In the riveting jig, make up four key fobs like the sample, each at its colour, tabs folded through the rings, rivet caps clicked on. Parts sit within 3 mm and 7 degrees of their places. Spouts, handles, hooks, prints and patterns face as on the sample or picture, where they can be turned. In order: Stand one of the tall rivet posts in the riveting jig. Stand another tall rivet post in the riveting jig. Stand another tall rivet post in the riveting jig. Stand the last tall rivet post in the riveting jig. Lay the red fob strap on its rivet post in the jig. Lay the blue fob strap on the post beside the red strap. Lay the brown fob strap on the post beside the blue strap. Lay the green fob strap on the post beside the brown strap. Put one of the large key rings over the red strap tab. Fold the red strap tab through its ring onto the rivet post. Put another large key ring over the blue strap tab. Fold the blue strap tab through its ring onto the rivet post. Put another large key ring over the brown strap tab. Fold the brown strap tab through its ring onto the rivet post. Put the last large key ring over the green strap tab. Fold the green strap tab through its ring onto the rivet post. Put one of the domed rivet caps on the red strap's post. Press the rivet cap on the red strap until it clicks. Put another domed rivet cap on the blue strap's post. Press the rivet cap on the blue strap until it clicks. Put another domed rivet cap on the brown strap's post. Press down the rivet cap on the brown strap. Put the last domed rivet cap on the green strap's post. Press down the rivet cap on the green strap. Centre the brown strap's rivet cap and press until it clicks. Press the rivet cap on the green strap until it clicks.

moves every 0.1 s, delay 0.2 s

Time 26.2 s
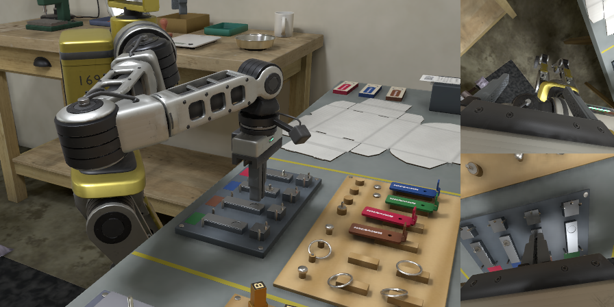C523 R511605449500600500454500411003e451558409 L465540597501600501526500404110e410502641

R500506500
R500503499
R500502500500500500510
R500501500500500500509
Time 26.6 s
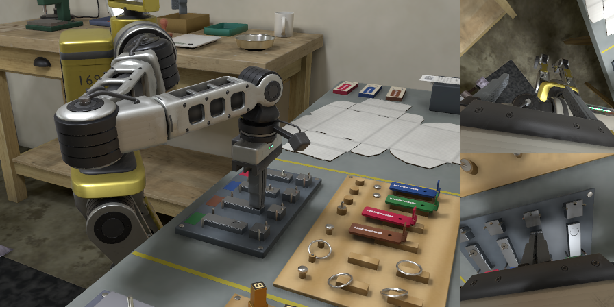C523 R511608449500600500454500411003e450558409 L465540597501600501526500404110e410502641

hold
hold
hold
hold
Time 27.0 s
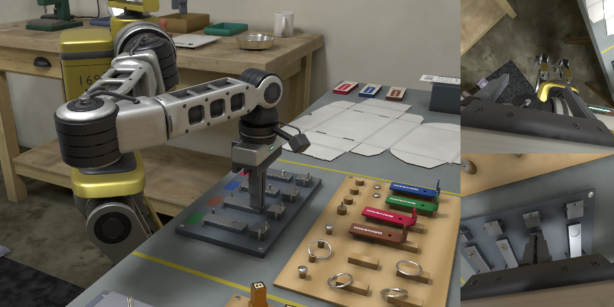C523 R511609449500600500454500411003e450558409 L465540597501600501526500404110e410502641

hold
hold
R501493500
R503485500
R513481500
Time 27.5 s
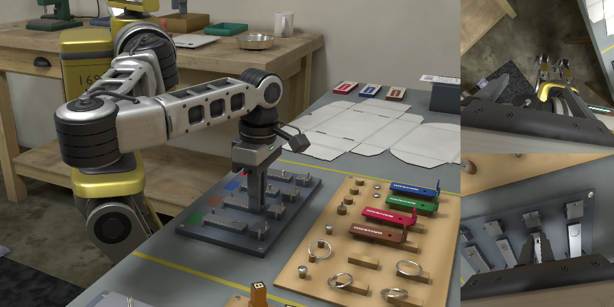C523 R511608449500600500454500411012e451558409 L465540596501600501526500404110e410502641

R524483500500500500503
R539490501e542495498
R550497501e551493501
R556500500
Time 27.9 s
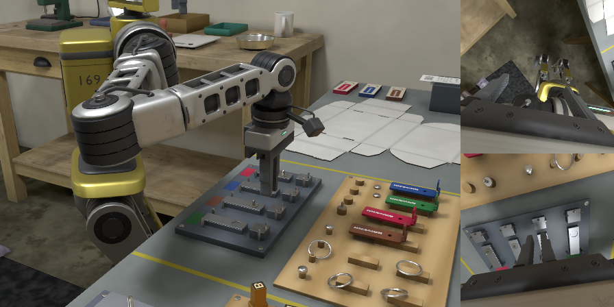C523 R518601449500600500454500411015e457557409 L465540597501600501526500404110e410502641

R556501500
R550501501
R542503501
R527507500
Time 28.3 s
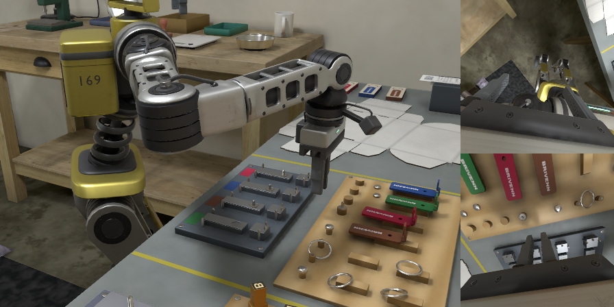C523 R544601449499600500453500411015e483552411 L465540597501600501526500404110e410502641

R513511499
R504508499
R501503500
hold
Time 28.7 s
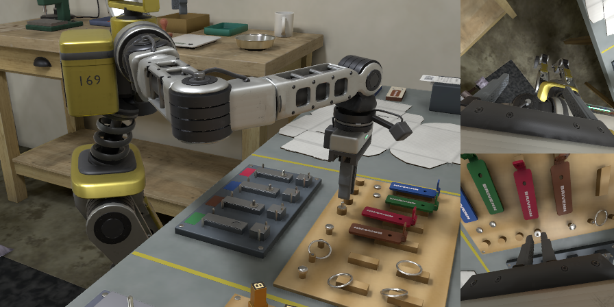C523 R551604449500600500454500411015e489551413 L465540596501600501526500404110e410502641

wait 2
R500504500
R500509500
R501512500500499500500
R501512500
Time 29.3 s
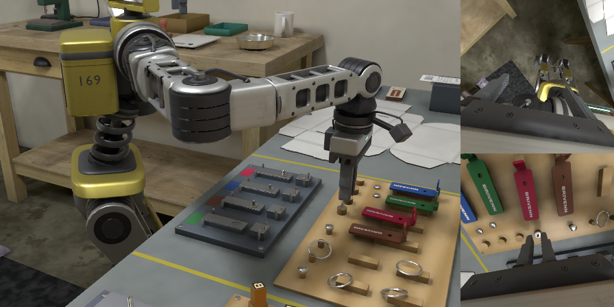C523 R551605449500600500454500411015e489551413 L465540597501600501526500404110e410502641

R500508500
R500504500
hold
R500501500
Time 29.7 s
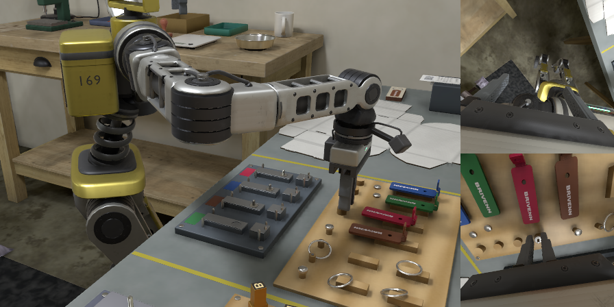C523 R551610449500600500454500411015e489552413 L465540597501600501526500404110e410502641

R500500500500500500484
hold
hold
hold
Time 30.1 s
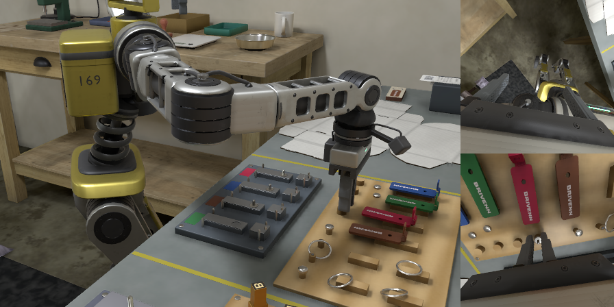C523 R551610449500600500454500411003e489552413 L465540597501600501526500404110e410502641

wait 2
R500492500
R498484500
R491479497
R481480494
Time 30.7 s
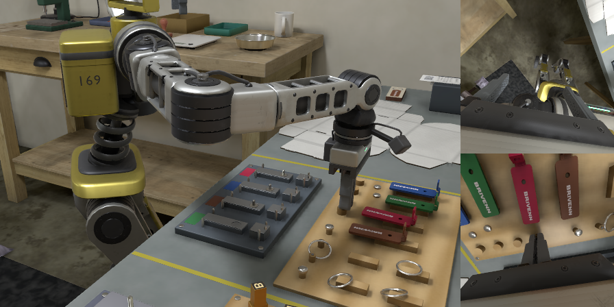C523 R551608449500600500454500411003e488551413 L465540596501600501526500404110e410502641

R466487488
R454495484
R447500482e445514492
R445500482e441517496
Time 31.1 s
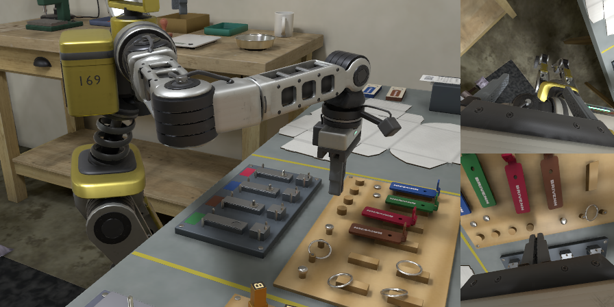C523 R541601445500600500454500411003e475553409 L465540597500600501526500404110e410502641

R445500482
R446501482
R451502484e442497511
R459502486e449487513
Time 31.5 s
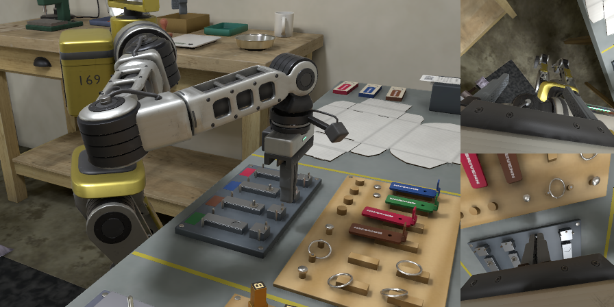C523 R518601438501600500454500411003e449559410 L465540596500600501526501404110e410502641

R473506491e466488511
R487510495
R496508498
hold
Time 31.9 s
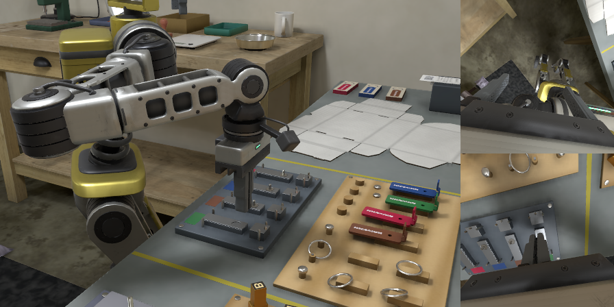C523 R503603433500600500454500411003e433555414 L465540597501600501526500404110e410502641

hold
hold
hold
R500503500
R500505500
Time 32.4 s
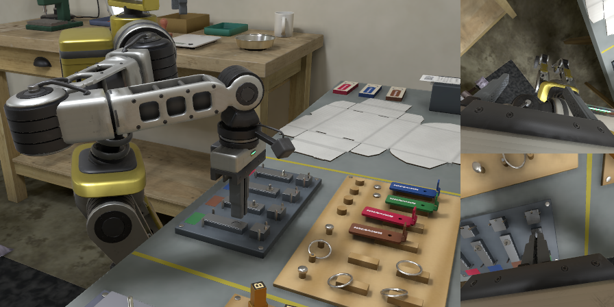C523 R502604432500600500454500411003e433555414 L465540597501600501526500404110e410502641

R500507500500501500500
R500508500
R500507500
R500506500
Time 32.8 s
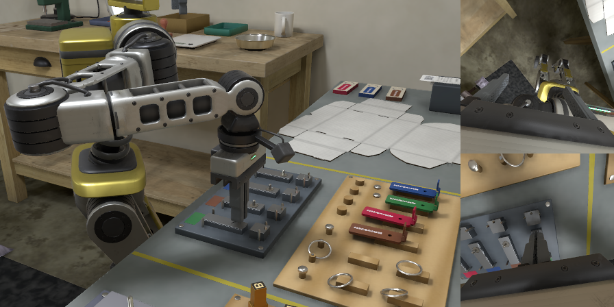C523 R502607432500600500454500411003e432555414 L465540597501600501526500404110e410502641

hold
R500502500500500500510
R500501500500500500509
hold
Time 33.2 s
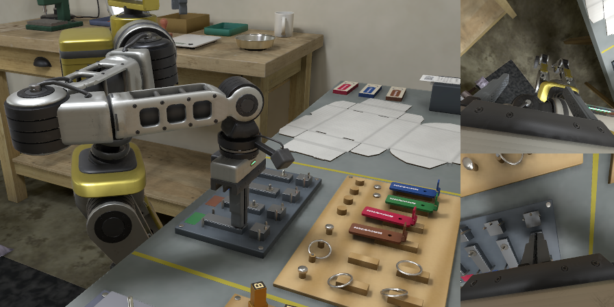C523 R502608433500600500454500411004e432555414 L465540597501600501526500404110e410502641

hold
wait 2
R500493500
R501485500
R503475500e505501497
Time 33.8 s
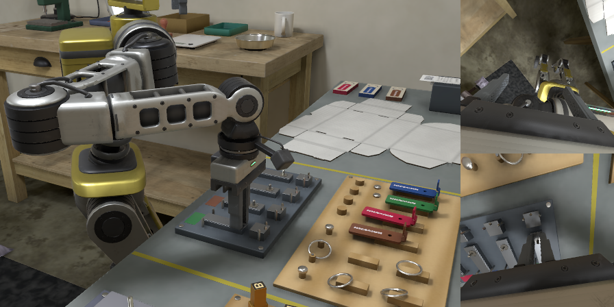C523 R502608433500600500454500411012e432555414 L465540597501600501526500404110e410502641

R509469500e513494494
R522474501e527487490 Le501500500
R535485501500501500513
R546495502
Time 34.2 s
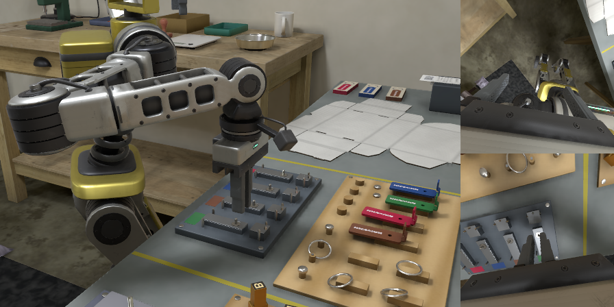C523 R505597432500600500454500411012e438552412 L465540597501600501526500404110e410502641

R552498502500501500500
R554500501500502500500
R554500501
R554500502
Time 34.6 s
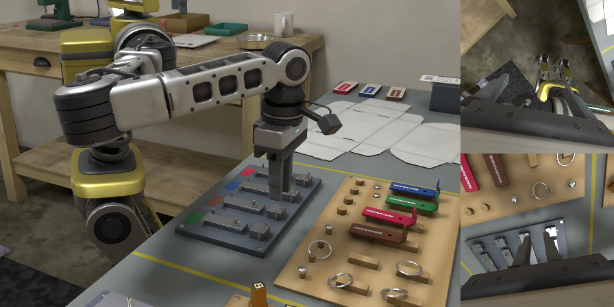C523 R525595433500600500452500412025e461550408 L465540596501600501526501404110e410502641

R554500502499501499500
R554500501499502499500
R554500501
R553500501500501500500
